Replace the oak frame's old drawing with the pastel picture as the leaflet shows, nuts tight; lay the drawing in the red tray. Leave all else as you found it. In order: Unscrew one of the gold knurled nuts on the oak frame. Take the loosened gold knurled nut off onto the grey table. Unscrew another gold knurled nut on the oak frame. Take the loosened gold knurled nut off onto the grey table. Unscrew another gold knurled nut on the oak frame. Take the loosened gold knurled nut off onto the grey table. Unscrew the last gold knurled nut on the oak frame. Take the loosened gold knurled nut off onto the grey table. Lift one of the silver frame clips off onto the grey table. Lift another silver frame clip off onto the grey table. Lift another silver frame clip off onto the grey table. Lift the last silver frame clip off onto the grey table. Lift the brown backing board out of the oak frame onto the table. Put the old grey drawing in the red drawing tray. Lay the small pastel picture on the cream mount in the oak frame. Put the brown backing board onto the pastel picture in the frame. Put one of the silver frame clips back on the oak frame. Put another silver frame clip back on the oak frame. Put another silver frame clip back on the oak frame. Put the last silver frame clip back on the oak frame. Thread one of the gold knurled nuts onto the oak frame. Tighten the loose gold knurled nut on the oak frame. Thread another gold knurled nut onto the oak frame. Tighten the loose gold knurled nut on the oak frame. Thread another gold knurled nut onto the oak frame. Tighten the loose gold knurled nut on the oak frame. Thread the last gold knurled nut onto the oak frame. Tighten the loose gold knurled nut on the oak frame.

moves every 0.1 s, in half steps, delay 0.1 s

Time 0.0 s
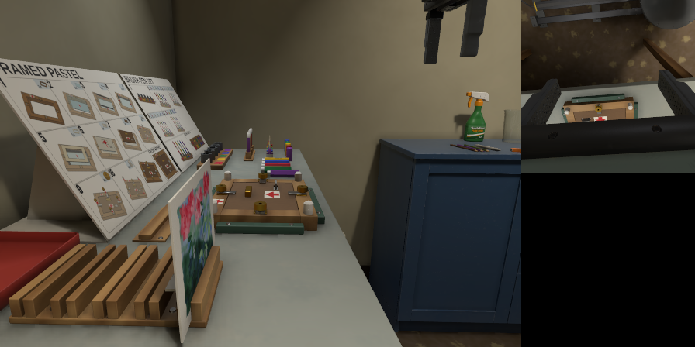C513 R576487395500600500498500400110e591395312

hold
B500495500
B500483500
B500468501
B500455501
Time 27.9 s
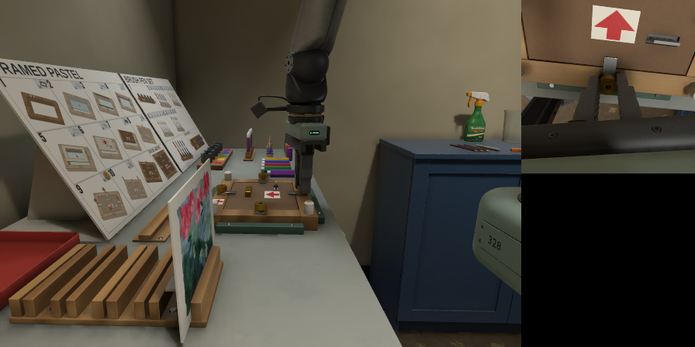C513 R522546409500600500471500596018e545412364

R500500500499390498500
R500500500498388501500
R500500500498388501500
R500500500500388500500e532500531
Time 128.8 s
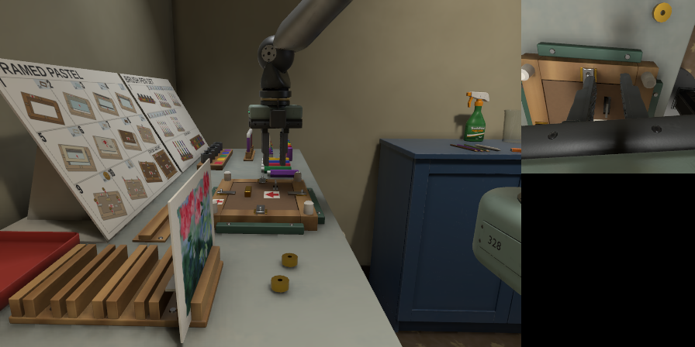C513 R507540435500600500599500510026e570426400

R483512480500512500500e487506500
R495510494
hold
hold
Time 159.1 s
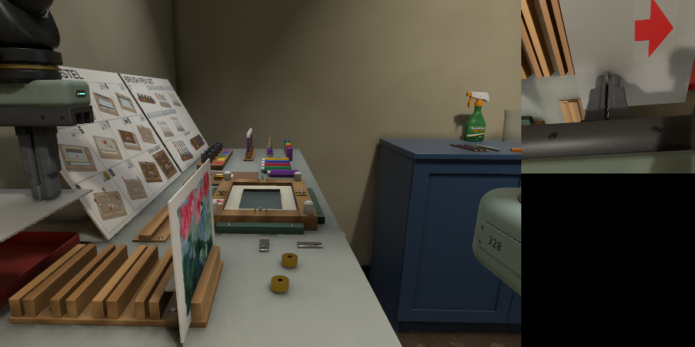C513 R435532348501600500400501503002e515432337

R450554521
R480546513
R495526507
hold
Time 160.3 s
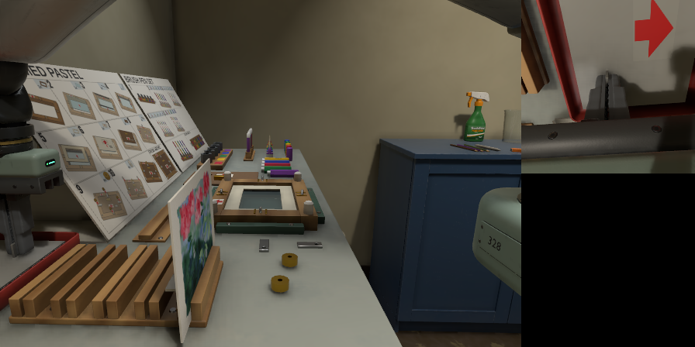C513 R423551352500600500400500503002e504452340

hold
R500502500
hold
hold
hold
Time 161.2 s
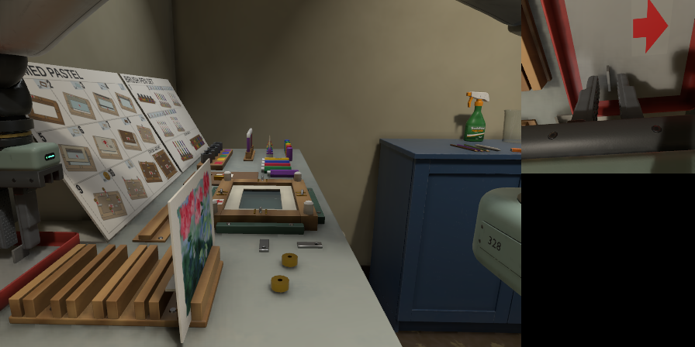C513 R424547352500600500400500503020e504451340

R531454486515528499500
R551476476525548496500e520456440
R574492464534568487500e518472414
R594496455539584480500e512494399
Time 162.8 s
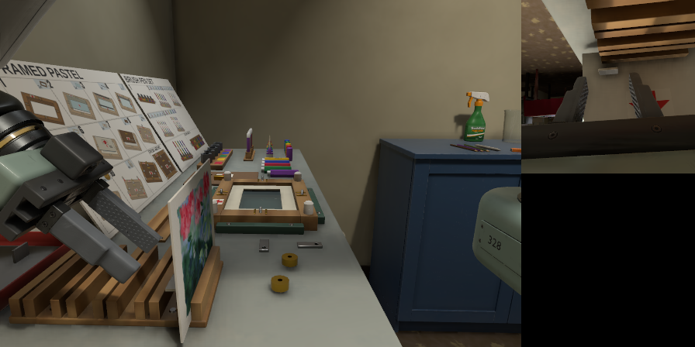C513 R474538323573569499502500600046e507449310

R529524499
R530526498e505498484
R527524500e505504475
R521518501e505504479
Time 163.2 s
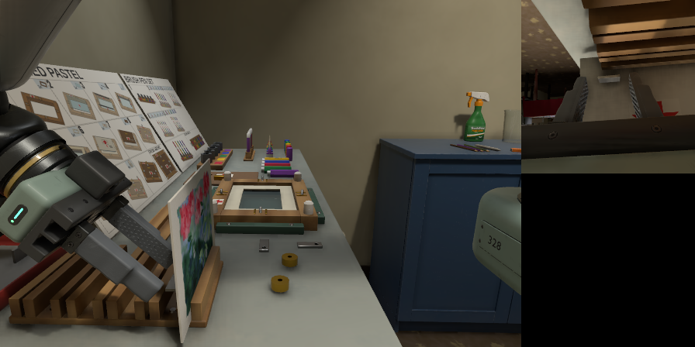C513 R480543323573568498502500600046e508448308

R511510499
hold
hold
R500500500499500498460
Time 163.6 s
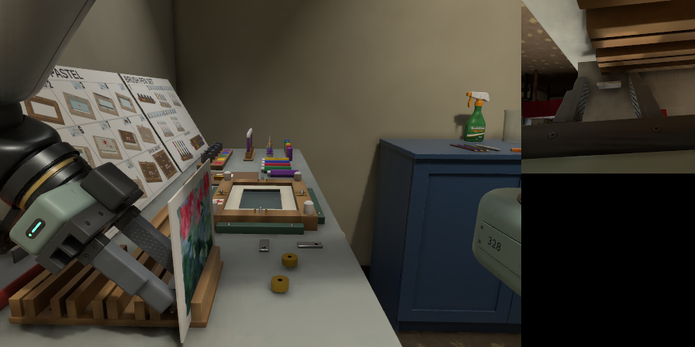C513 R482544323573569499502500600046e509449306

R501500502499500498460
R501500502500500500460
hold
hold
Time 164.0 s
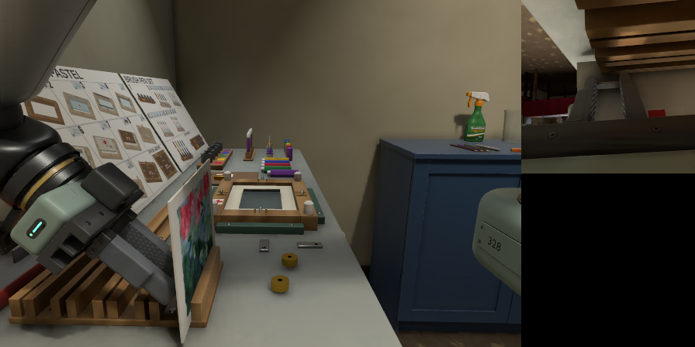C513 R482544323573568498502500600025e508449306

hold
R500488500
R500478500
R500470500
R500464500500498500500
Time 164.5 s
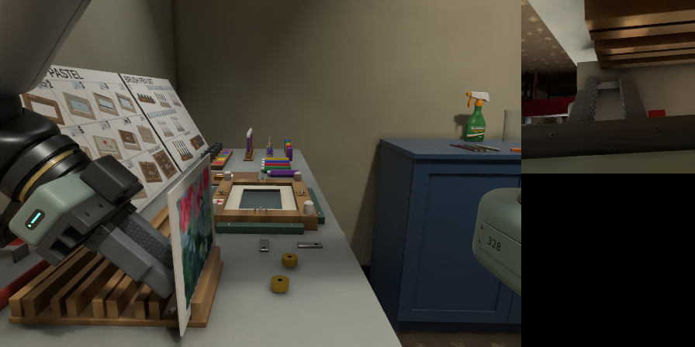C513 R482542323573568498502500600025e509448306

R501456506499494503500
R504454516499488507500
R506470542499468516500
R509488570496446527500
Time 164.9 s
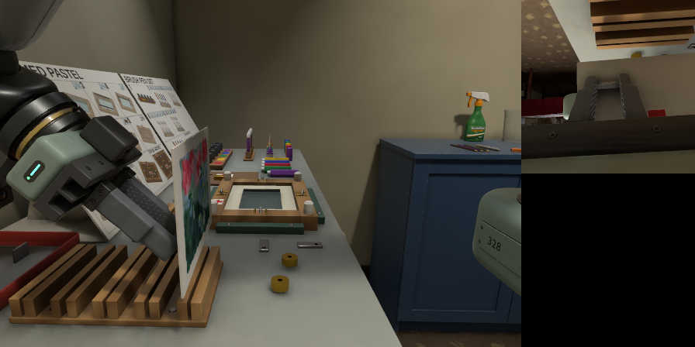C513 R483533325571570502497501600025e513440306

R512496593487424536500
R515498610479406542500
R515498614470400543500
R515500607463402537500
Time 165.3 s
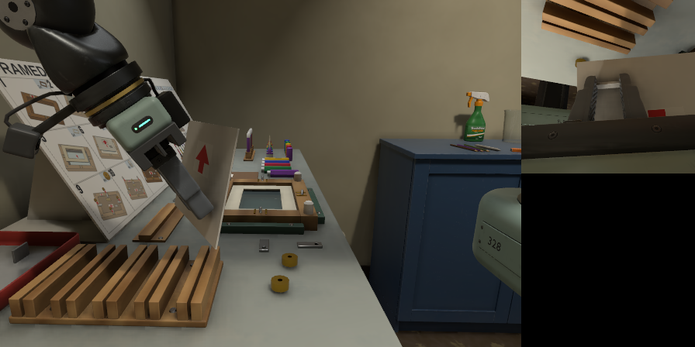C513 R485532344542587525445502584025e527423308

R515502589465414527500
R515502571466428518500
R513502563468434512500
R516502564467436506500
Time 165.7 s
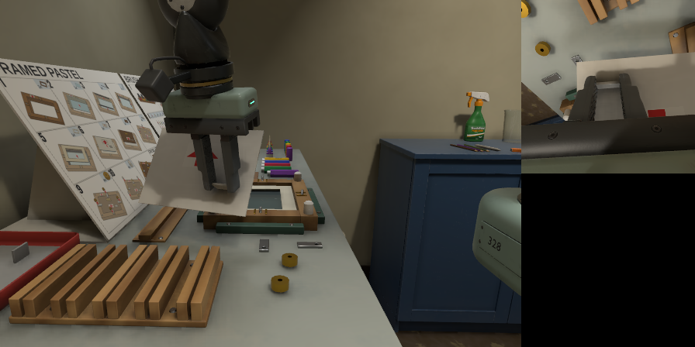C513 R489532364507599515405502531025e541408330

R520504564466436500500
R520506564465434498500
R528506576461424491500
R538506593457408482500
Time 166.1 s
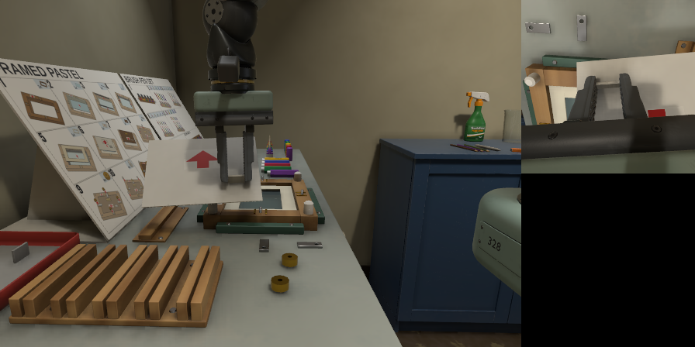C513 R493533379503600492402502481025e544408352

R543506604456402471500e462574613
R548506608461400464500
R547506611470402459500
R543504608480408457500
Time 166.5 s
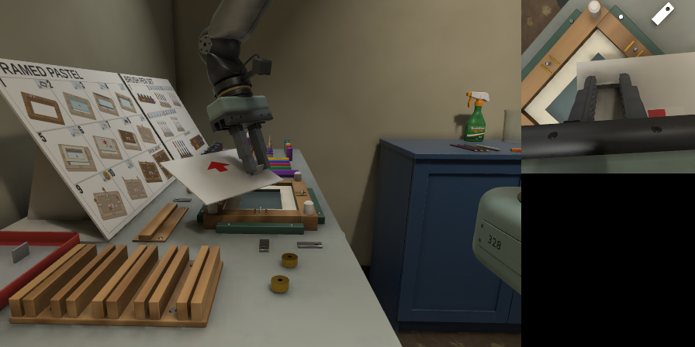C513 R502534401536589473440501420025e537423375

R533512589489426463500
R521526561497446472500
R510538536501468484500
R503544514503486494500
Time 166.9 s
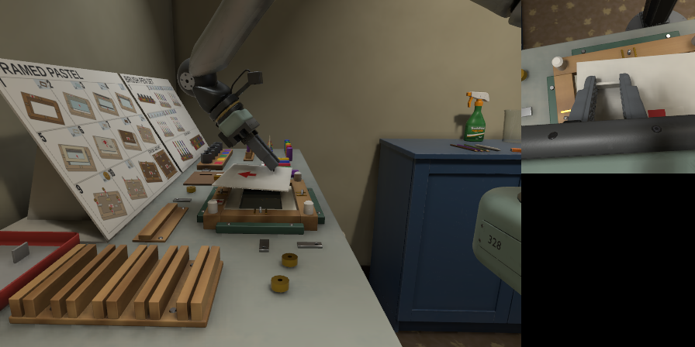C513 R510537420568573494492499400025e527439382

R499530503
R499510498
hold
R500500500
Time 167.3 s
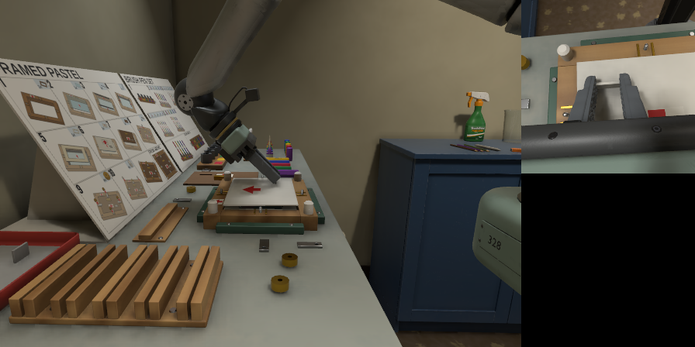C513 R510543422571571499498501400025e524443382

hold
R500504500498500501500
R499510498
R497514499
R498512501
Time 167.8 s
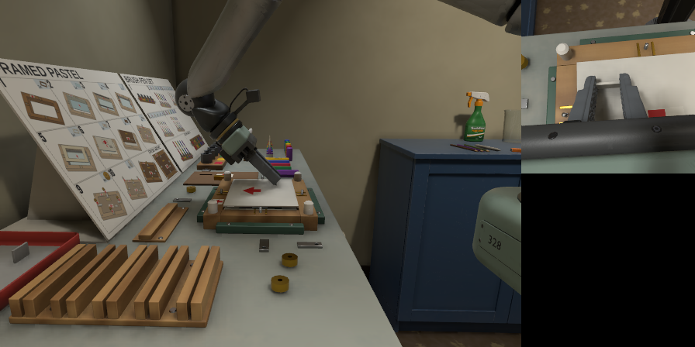C513 R510544422570571498498500400025e524444382

R500510500
R500508500
R500506500
hold
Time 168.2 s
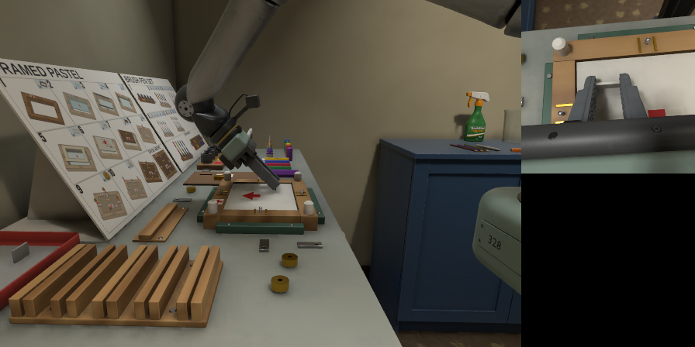C513 R510547422570571498498500400025e523445383

hold
R500500500500500500513
hold
hold
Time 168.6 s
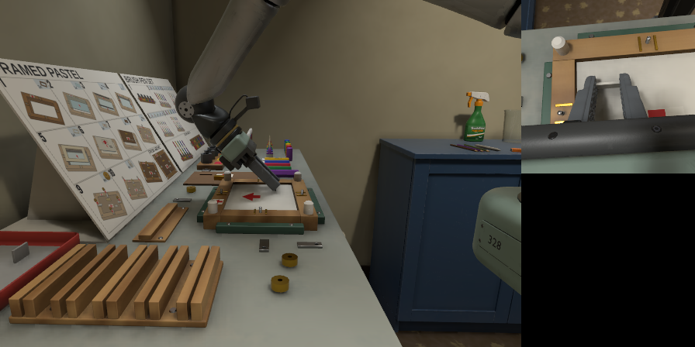C513 R510547422570571498498500400030e523446383

hold
R500498500
R491490500
R478476500
R476464501
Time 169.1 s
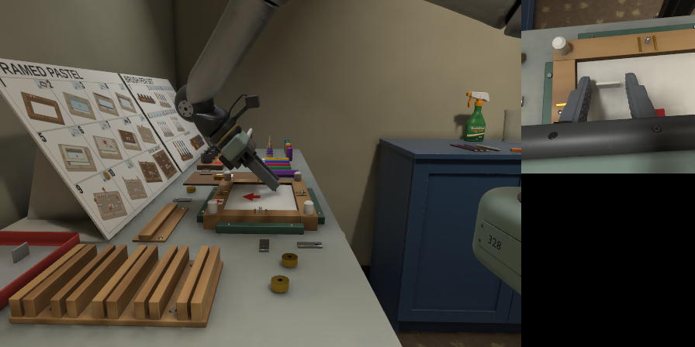C513 R509546422570571498498500400038e523445383

R480456506502500504490
R475468522501500515500
R464488539500500527500
R448504565499500541500
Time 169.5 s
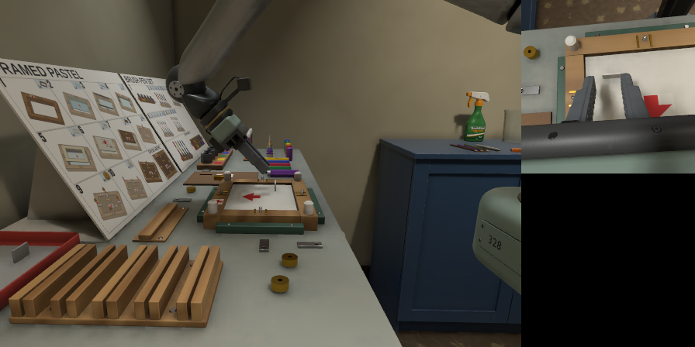C513 R503538424567575499498500400028e524442382

R431508584499500555500
R423508594501500563500
R420506594504500563500
R432508581502502555500
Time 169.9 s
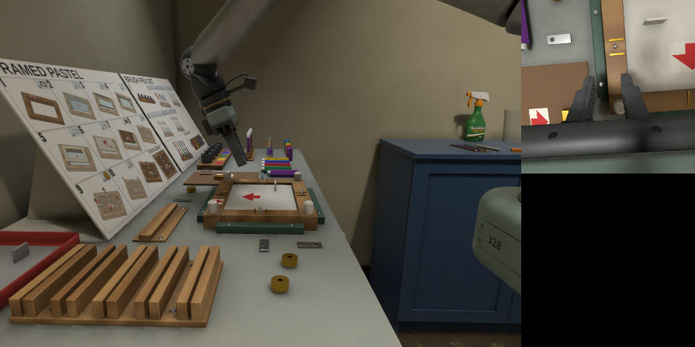C513 R489539441534594499498499400028e532443390

R448512564500502543500
R467522540500500527500
R482530518503500514500
R494524505501500506500
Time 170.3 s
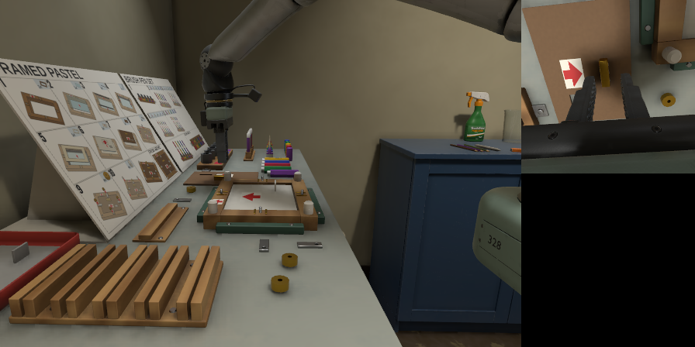C513 R478542455503600499497499400028e537448399

hold
hold
hold
R500512500
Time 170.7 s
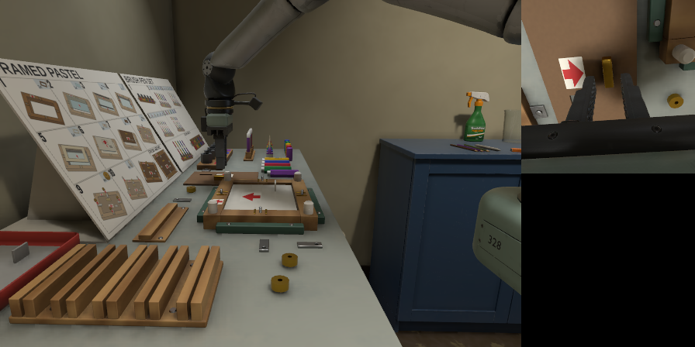C513 R477545456500600500497500400028e537450400

R500522500
R500530500
R500530500
R500524500500498500500
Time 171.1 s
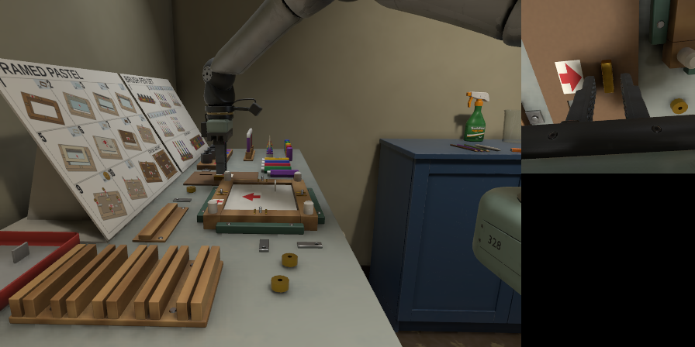C513 R477549456500600500497500400028e537452401

R500514500
hold
hold
R500500500500500500472
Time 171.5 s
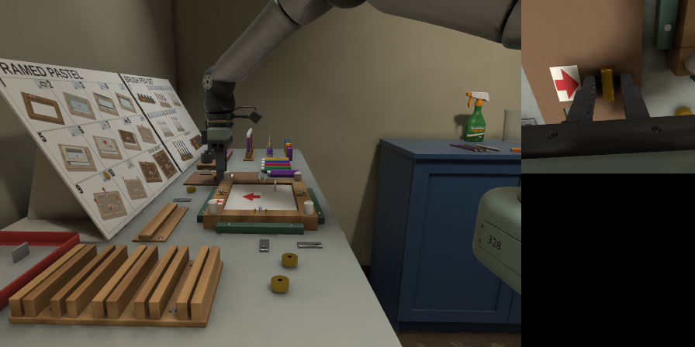C513 R477553456500600500498500400028e536454401

hold
hold
hold
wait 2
R500482500
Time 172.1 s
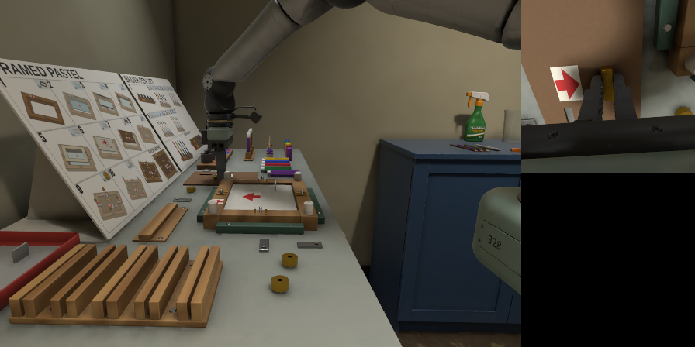C513 R477553456500600500498500400011e536454401

R500462500
R501438497500504500500
R503428489500510500500
R510444472500526500500
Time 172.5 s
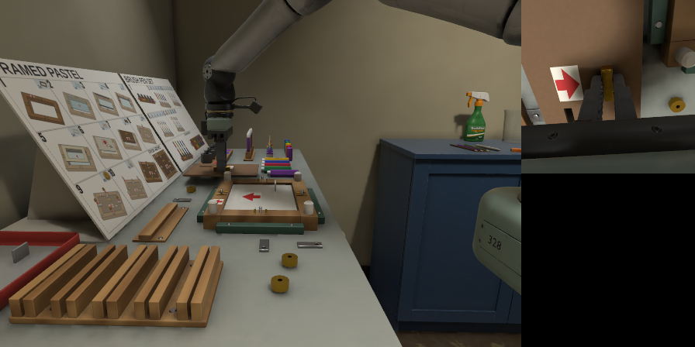C513 R477545456500600499497499400011e537449400

R519470454500544500500
R527488432502566499500e513432455
R536494409500586500500
R541498397500598500500
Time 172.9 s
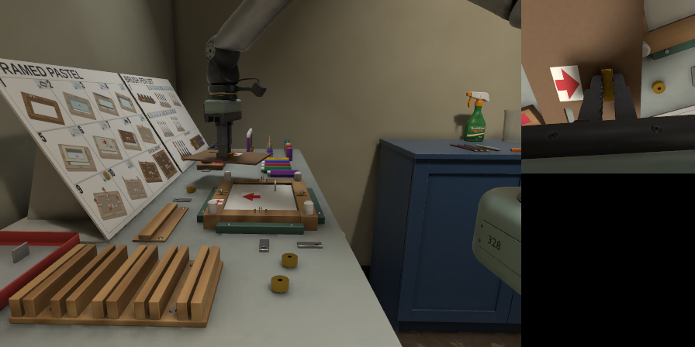C513 R481537446500600500464500407011e540435392

R542500395499602498500
R541500397499600498500
R539500405500594500500
R530504423500576500500
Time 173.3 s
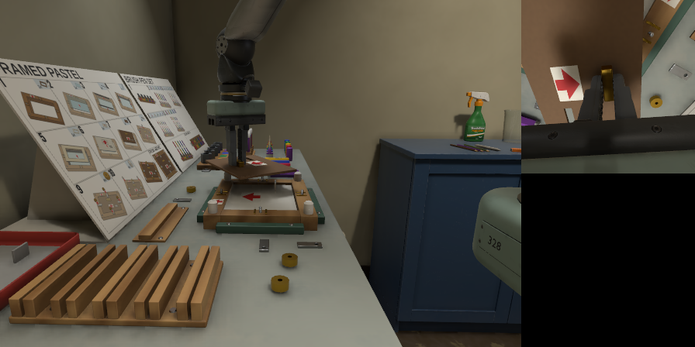C513 R490537423500600500409500458011e541420375

R521512446497554499500
R512522471497530499500
R505528488500512500500
R500520496
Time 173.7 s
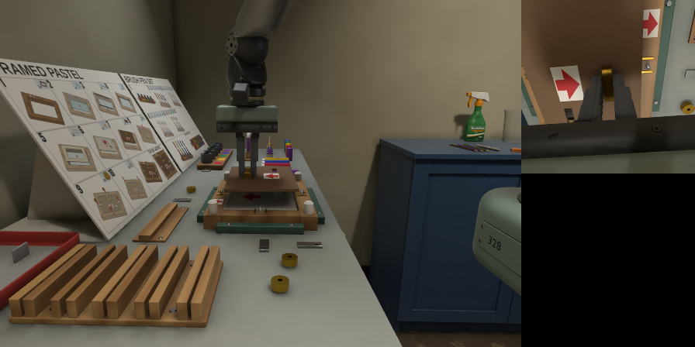C513 R495540410500600500400500500011e540416366

hold
hold
hold
R501506502
R501514502
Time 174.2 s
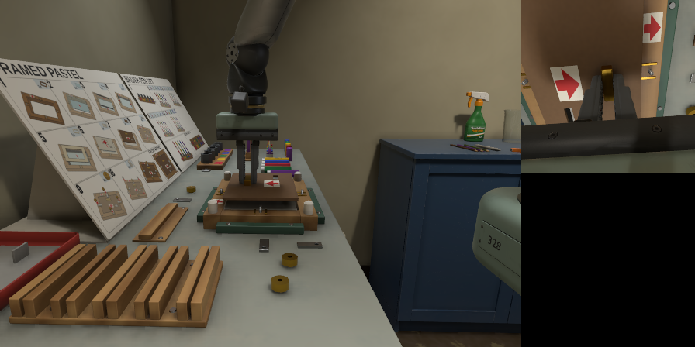C513 R495542409500600500400500502011e539417367

R500516500499502498500
R502514499
R500512500500500500500
R500510500
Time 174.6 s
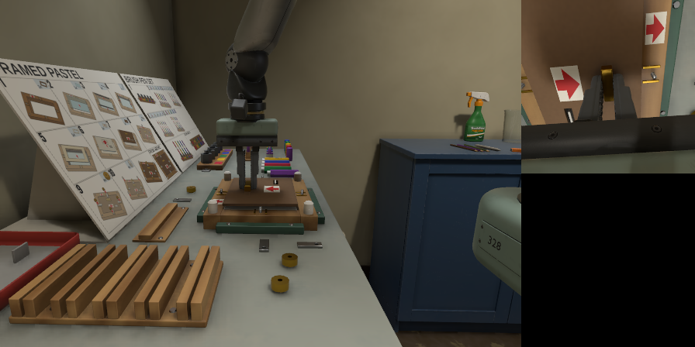C513 R495545410500600500400500503011e538419368

R500508500
R500506500
hold
hold
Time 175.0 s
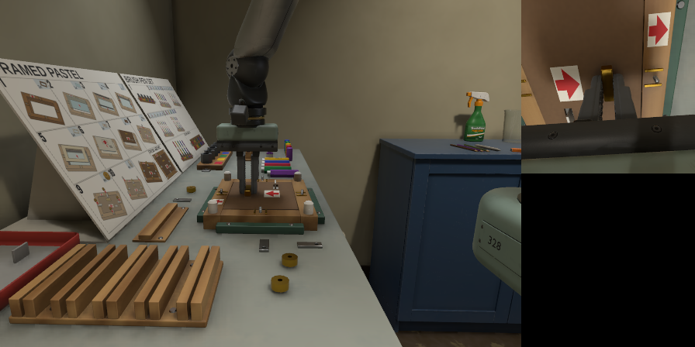C513 R495548410500600500400500502011e537420369

hold
R500500500500500500517
hold
hold
hold
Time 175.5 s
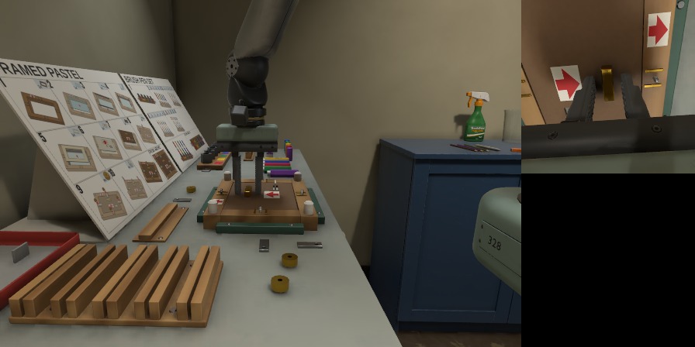C513 R495548410500600500400500502028e537420369

R500490500
R498474501500502500500
R492466502500514500500
R479466504500532500497
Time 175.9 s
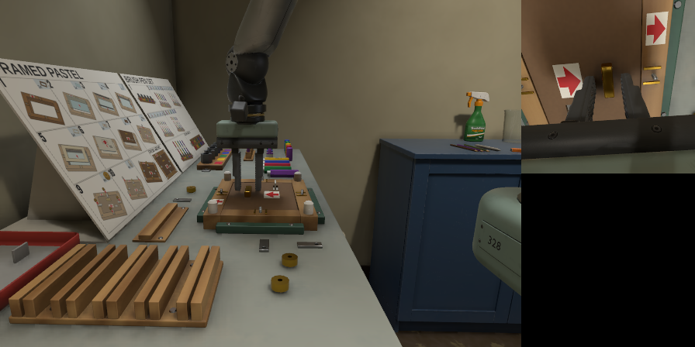C513 R495545410500600500400500503028e538418368

R462476509500554500500
R447490514500578500500
R434500516500594500500
R430500517500600500500
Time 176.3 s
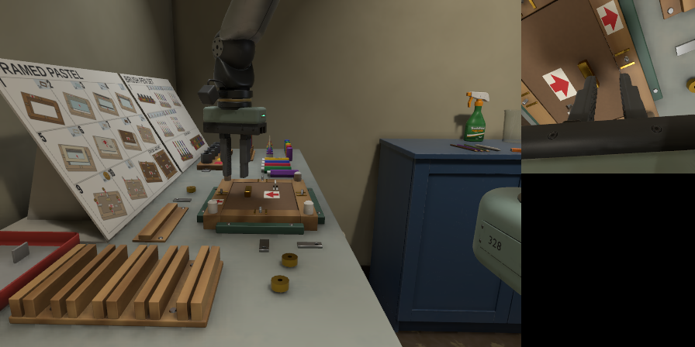C513 R487540412500600500410500543025e533420363

R430500517500602500500e449544484
R432500517502602499500e451548487
R442506514502588499500e455548487
R455518510501566502500
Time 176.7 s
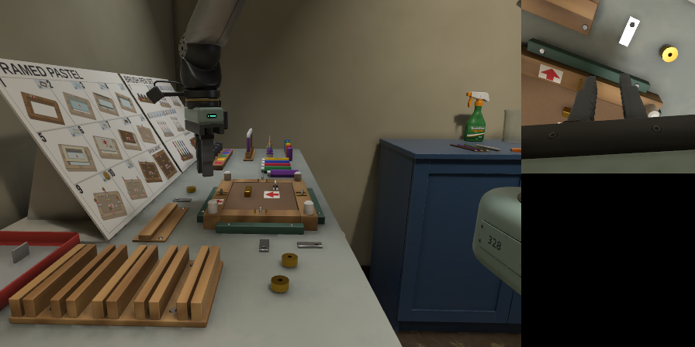C513 R472540416501600500466500594025e521430360

R472528508501544502500
R487534505500522500500
R494528501500508500500
R498514501
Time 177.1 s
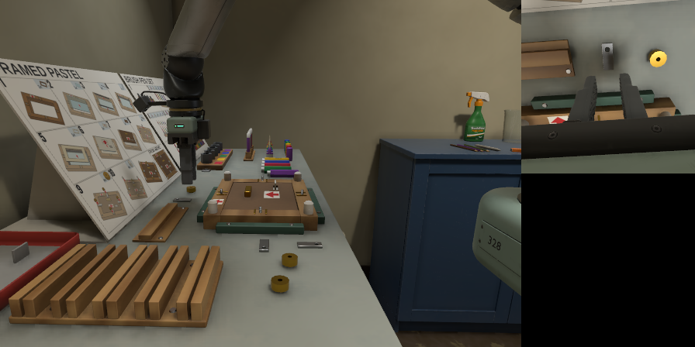C513 R465545417500600500502500600025e515439359

R500502500
hold
hold
R500510500
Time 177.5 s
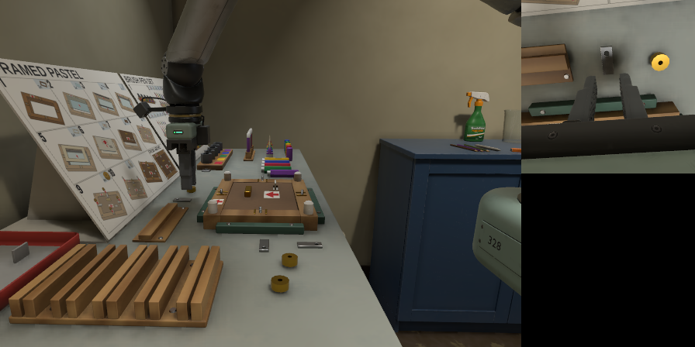C513 R465547417500600500503500600025e514440359

R500522500500498500500
R501530502500496500500
R501530502500496500500
R500522500
